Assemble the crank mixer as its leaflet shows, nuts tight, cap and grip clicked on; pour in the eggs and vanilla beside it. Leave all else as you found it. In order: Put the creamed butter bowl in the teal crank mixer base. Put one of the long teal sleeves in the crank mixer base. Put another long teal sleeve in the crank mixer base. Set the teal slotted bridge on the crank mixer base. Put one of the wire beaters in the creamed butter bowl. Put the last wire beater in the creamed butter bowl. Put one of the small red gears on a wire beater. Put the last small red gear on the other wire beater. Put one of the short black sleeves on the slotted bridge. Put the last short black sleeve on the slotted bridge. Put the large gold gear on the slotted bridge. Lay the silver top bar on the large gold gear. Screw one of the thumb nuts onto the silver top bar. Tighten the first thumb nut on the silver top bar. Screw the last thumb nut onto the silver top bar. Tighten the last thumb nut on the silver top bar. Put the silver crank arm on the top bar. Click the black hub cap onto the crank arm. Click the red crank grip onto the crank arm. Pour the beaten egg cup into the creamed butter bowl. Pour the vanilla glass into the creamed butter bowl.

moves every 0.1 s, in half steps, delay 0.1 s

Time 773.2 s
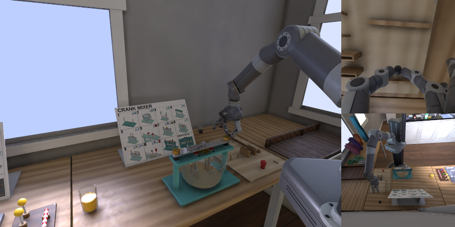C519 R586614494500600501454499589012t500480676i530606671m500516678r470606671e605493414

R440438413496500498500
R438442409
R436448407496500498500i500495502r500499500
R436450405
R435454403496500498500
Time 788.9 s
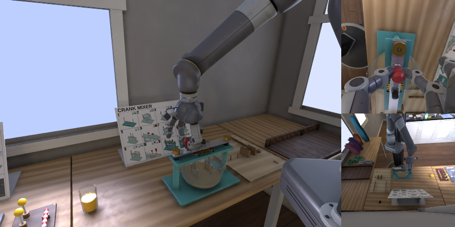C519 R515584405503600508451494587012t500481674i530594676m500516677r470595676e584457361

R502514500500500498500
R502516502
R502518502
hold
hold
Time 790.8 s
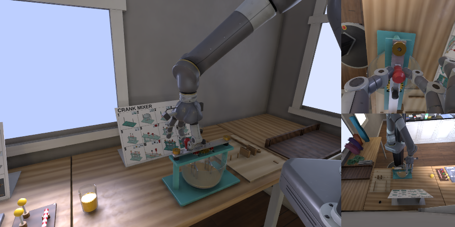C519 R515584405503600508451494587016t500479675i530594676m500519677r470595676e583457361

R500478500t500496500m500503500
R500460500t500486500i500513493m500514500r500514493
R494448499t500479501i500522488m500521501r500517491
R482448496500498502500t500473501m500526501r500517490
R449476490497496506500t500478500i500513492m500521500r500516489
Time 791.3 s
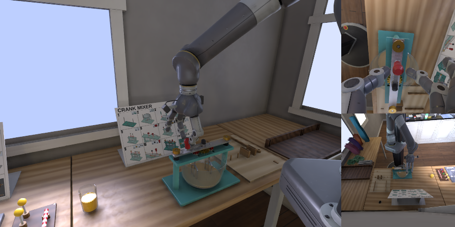C519 R514576405503600509451494587041t500467675i530606670m500531678r470606671e586456358

R418512485491496511500i500511492r500513490
R400538484484492521500t500493500i500508493r500509493
R394548483477488532500
R398552485471484541500i500502498m500501500r500502498
R400556484466482545500t500499500i500505496m500501500
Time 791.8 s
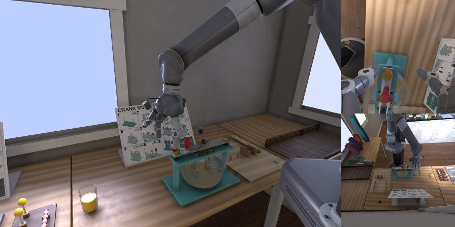C519 R491579401487599497446496584083t500446676i530621660m500552678r470624658e579462367

R400558487464484545500i500505496r500501499e481572602
R403556490462484545500r500504496e472584593
R407558488464484543500r500504496e461600586
R409560490465486539500i500501499e452612574
R409562490469490533500e449622563
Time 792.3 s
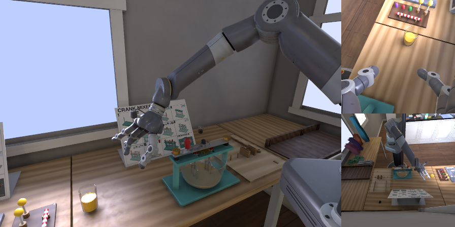C519 R463594396456581461433499574084t500445676i530624658m500553678r470622659e570483391

R411562488474492526500r500503497e445624543
R425554486481494518500r500503497e448606521
R443544491489498511500e460580507
R463532493495502508500e474552502
R482520496498502504500r500503497e488528501
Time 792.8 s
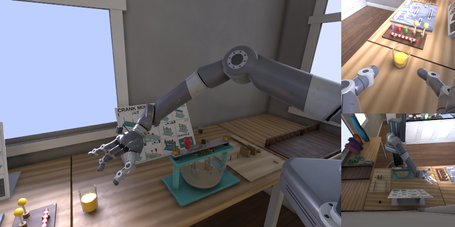C519 R441609392446561441427501568084t500445676i530623658m500553678r470621660e555513400

R492512499e496514502
R496506500e498506500
R498504500r500503497
hold
Rr500503497
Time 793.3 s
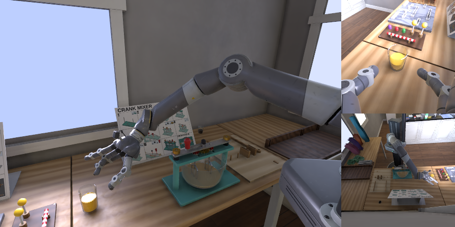C519 R438612392445559441427500568084t500445676i530623658m500553678r470619662e553517400

Rr500503497
Rt500501500m500499500r500506494
R493506493t500505500m500495500
R484518481
R475528470t500505500m500495500
R469534465i500501499m500495500r500506495
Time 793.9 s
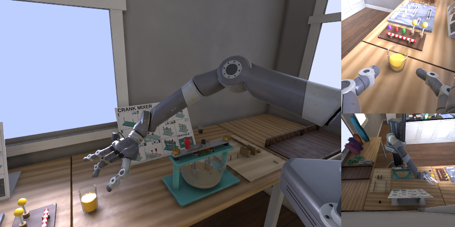C519 R436614390445559441427500568078t500448676i530623658m500549678r470619662e551519399

R469532467t500512499i500498501m500482498r500503498
R474528472t500506499i500501499m500492499r500504496
R482520479t500499500i500504496m500504500r500503497
R489512487i500503497
R495506492i500505496m500507501
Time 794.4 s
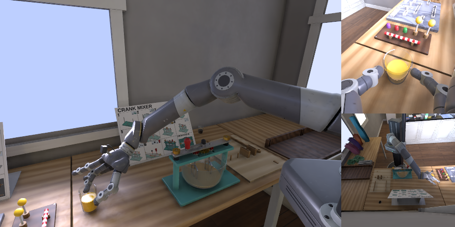C519 R429622382445559441427500568060t500456675i530621661m500539677r470623658e545527395

R498504496i500503497
hold
Ri500505496
R500498500i500505496
hold
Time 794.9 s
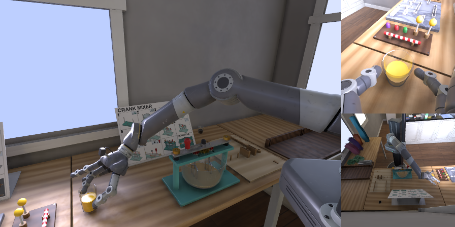C519 R428623381445559441427500568070t500452676i530621660m500546678r470624657e544528395

Rt500501500i500501499m500499500
Rt500505500m500495500
hold
Rt500505500m500495500
Rt500505500m500495500
Rt500505500m500495500
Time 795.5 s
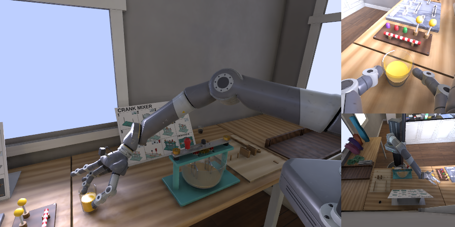C519 R428623381445559441427500569061t500457676i530623658m500541678r470624657e544528395

Rt500505500m500495500
Rt500505500m500495500
Rt500499500m500495500
Rt500501500m500499500
Rt500508498i500499500m500489497r500497503
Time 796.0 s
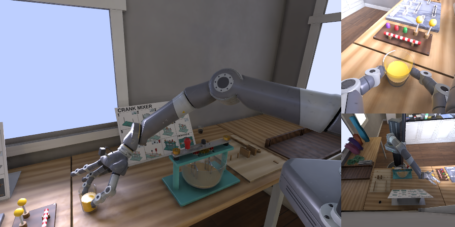C519 R428623381445559441427500568052t500460676i530623658m500535678r470624657e544528395

Rt500515497i500496504m500479494r500493506
Rt500519495i500493506m500474491
R500492500i500492506m500474492r500492506
R500480500t500519495i500492506m500474492r500492506
R502458500i500494504r500492506
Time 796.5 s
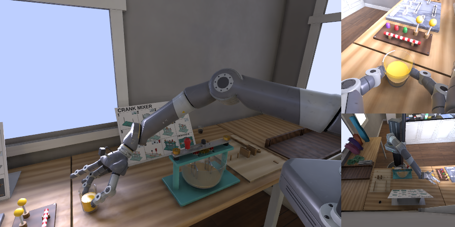C519 R428623381445559441427500568048t500462675i530616665m500533677r470617663e544528395

R506438501i500494504r500492505
R517420511500498500500i500495503r500492505
R536410519498496500500i500494503r500492505
R555410529498494500500i500495503r500492505
R570420538500492500500i500495503r500494503
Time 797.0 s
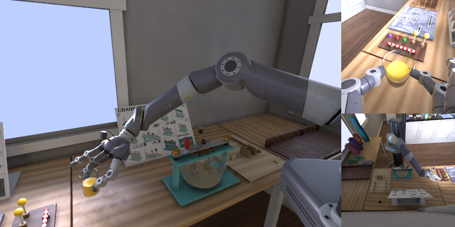C519 R431605383445559441427500568048t500462675i530606671m500534677r470605672e550514395

R580436543500490500500i500495503r500497501
R587448549500488498500
R591456552500488496500i500498500r500497501
R593464552500486496500
R595472552501484494500i500498500r500496502e537476511
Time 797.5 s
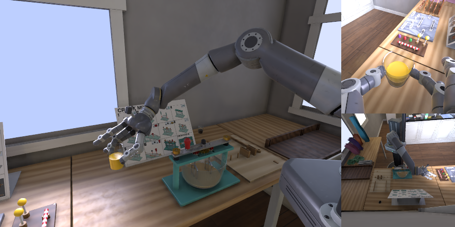C519 R454588395450560437421500562048t500462675i530599675m500534677r470598675e565498400

R597476554501484492500i500496502e533478507
R597480554503484488500
R597484554507484485500
R597488554509484483500
R597490552510482479500
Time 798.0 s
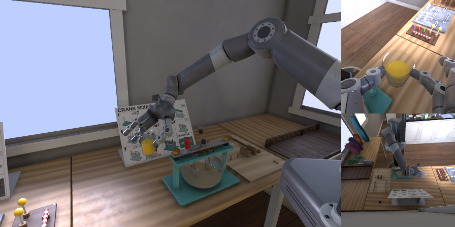C519 R481582409464566434414504551048t500462675i530595676m500534677r470595677e576490402

R597494554514482477500
R597496554516484477500
R597498554516486477500
R597500554516486477500
R595506552514488477500
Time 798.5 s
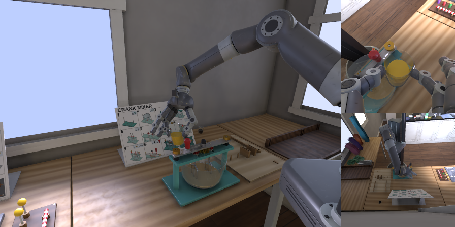C519 R508580424487579441410515540048t500462675i530595677m500534677r470594677e581486401

R590508548512490481500
R578510541509494487500
R563510533505496492500
R544510524
R525508514502498498500
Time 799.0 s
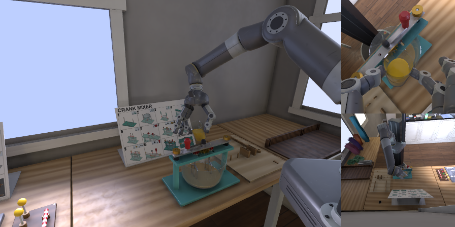C519 R531583436502586448410524536048t500462675i530595676m500534677r470594677e585483401

R513506507
R506504501
R504504502
hold
hold
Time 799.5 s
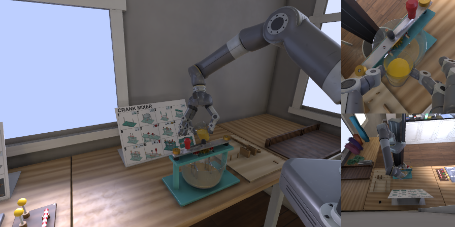C519 R535585438504586449410525535048t500462675i530595676m500534677r470594677e586484402

hold
hold
hold
hold
hold
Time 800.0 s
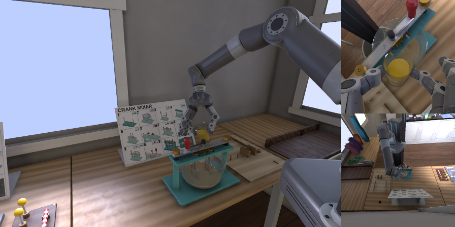C519 R535585438504586449410525535048t500462675i530595676m500534677r470594677e586484402

hold
R500498498507500491500
R500500498513500485500
R498500498518500480500
R498500500520500478500
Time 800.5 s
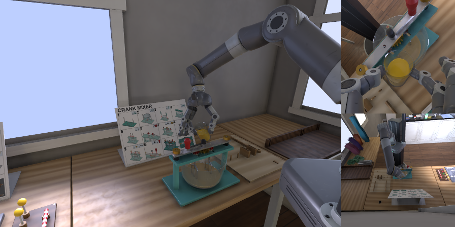C519 R535585438509588453411528537048t500462675i530595676m500534677r470594677e584482400

R498502498520500478500
R498504498518500480500
R498504498516500481500
R500502498517498483500
R498502496515498485500
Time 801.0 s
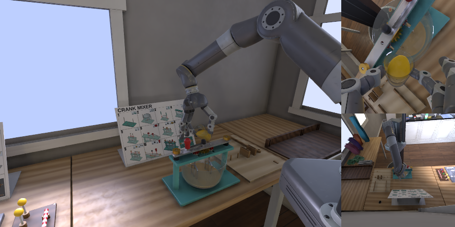C519 R535586438528591471419539544048t500462675i530595676m500534677r470594677e575480392

R498502498515500485500
R498502498515500485500
R496502496513500485500
R496502496513500485500
R498502496515498485500
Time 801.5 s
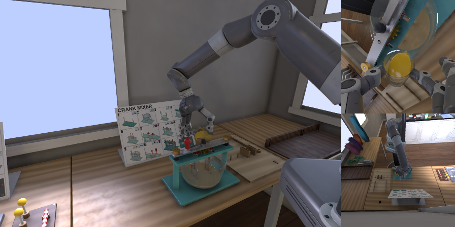C519 R534587438540590482424544549048t500462675i530595676m500534677r470594677e569481389

R498500496515498485500
R495500494513500485500
R496500496513500485500
R496500496513500485500
R495498494515500485500
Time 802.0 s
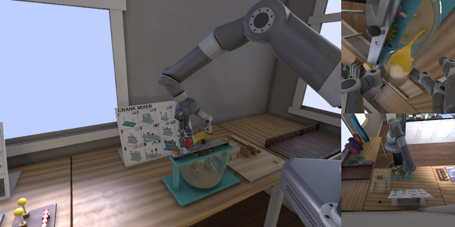C519 R534588437553584493431548554048t500463675i530595676m500534677r470594677e562483384

R495500494515500485500
R495500494515498485500
R496500496515498483500
R495500494515500483500
R494500495515500483500
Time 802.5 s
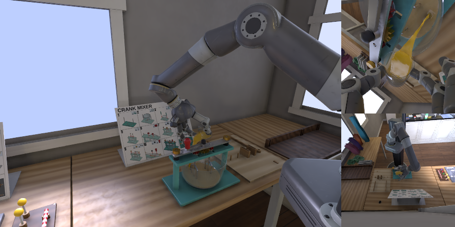C519 R533587436565576505438549561048t500462675i530595676m500534677r470594677e555486379

R494500495515500483500
R493500493515500483500
R493500493515500483500
R493498493515500485500
R495498494515500485500
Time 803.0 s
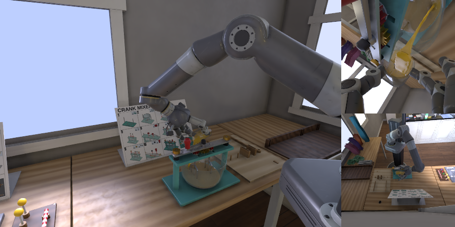C519 R531587435577563514447550568048t500462675i530595676m500534677r470594677e546493374

R496500496513498485500
R496500496509500489500
R498500496505500494500
R500498500504500496500
hold
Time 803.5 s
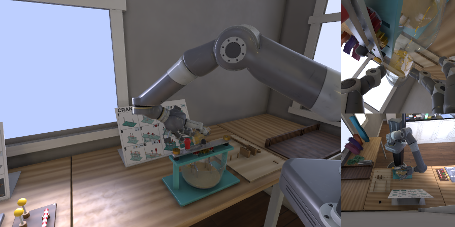C519 R530587434583552521452548573048t500462675i530595676m500534677r470594677e540498371

R500500498
hold
hold
hold
hold
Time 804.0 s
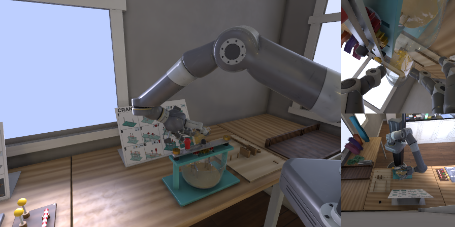C519 R530587434583551521452548574048t500462675i530595676m500534677r470594677e540499370

hold
hold
hold
hold
hold
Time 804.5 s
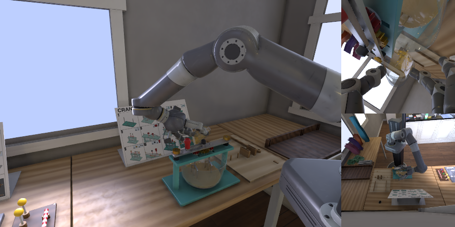C519 R530587434583551521452548574048t500462675i530595676m500534677r470594677e540499370

R508500505485500515500
R515500511471500531500
R519496516465500539500
R515496515464500543500
R511496513462500545500
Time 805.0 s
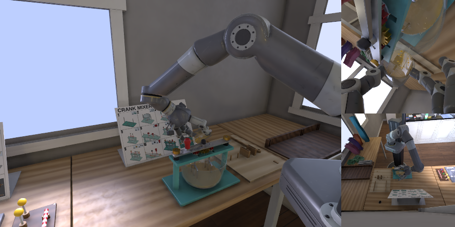C519 R532588436572569510443551565048t500462675i530595677m500534677r470594677e550490377

R513494513462500545500
R513492511462502543500
R511492509462502543500
R509490509460500544500
R507488507460500544500
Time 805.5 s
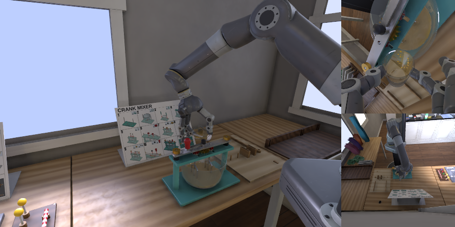C519 R534587438538590480423543547048t500462675i530595677m500534677r470594677e571480389

R505488506462502543500
R500490500463502541500
R485488491474502528500
R466486483487502513500
R439486467491504509500
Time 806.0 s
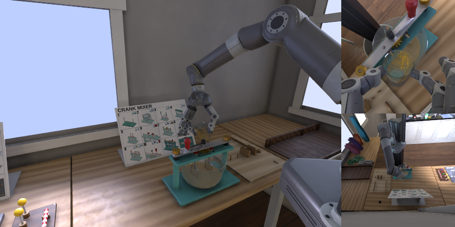C519 R533584437505587450410526536048t500462675i530595677m500534677r470594677e585483401

R418488455489506511500
R409490450487508515500
R403492446486510519500
R401496446484514523500
R401500446482516526500
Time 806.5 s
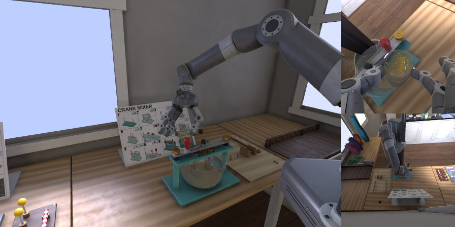C519 R510581425492581441409518538048t500462675i530595677m500534677r470594677e580486401

R401504446482516524500
R401506444484516523500e480516502
R399510444488518521500
R401514444491518517500
R403518446493518515500
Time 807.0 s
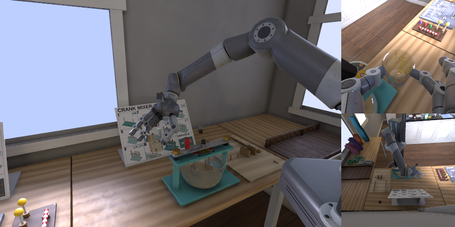C519 R481582410467567433413506549048t500462675i530595677m500534677r470594677e575491402

R401520444495516512500
R401526444497516510500
R401532446499516506500
R405540448500514504500
R409548450500514504500
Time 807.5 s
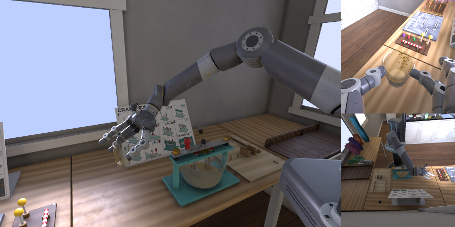C519 R453588394452560436420501560048t500462675i530595677m500534677r470594677e564499400

R415562451500512502500
R424576458500510502500
R439588467502508502500
R458592478502506502500
R477582488
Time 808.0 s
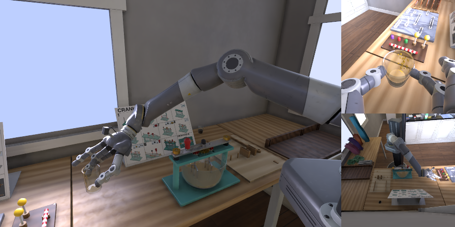C519 R431607382446559440425501567048t500462675i530595677m500534677r470594677e549516395

R492564497500504502500
R498540500
R502522500
R502512500
hold
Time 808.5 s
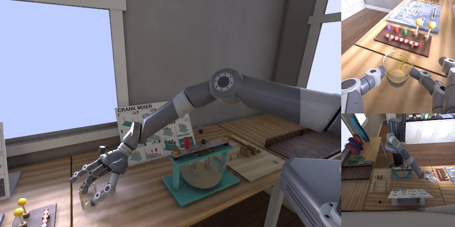C519 R428622380445558441427500568048t500462675i530595677m500534677r470594677e545528395

R500502502
R500500500
hold
hold
hold
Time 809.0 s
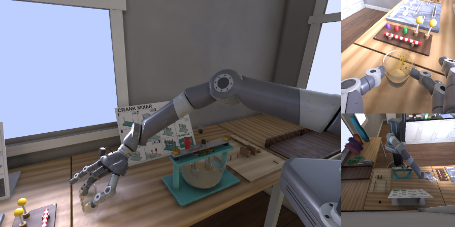C519 R428623380444558441427500568048t500462675i530595677m500534677r470594677e545529395

hold
hold
hold
hold
Rt500518495m500476493
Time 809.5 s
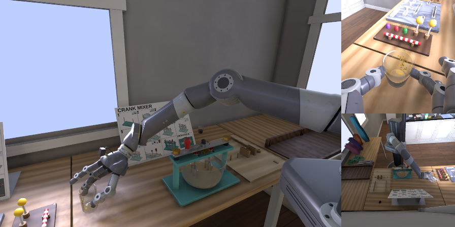C519 R428623380444559441427500568048t500462675i530595677m500534677r470594677e545529395

Rt500509498m500488497
R502498502t500499500m500500501
Rt500498500m500501500
R502496502t500497500m500502500
R502496502t500496500m500503499
